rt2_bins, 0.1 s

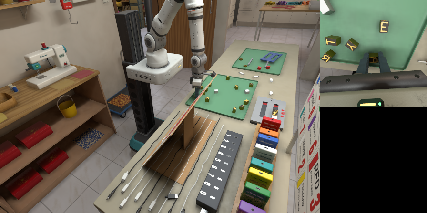R 393 -85 29, 0 0 -100, 25 -97 0, 21. Base. Camera 737 -964 642, -47 65 -59, 84 53 -9

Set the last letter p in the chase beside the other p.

0 138 129 139 128 127 139 219 128 128 128
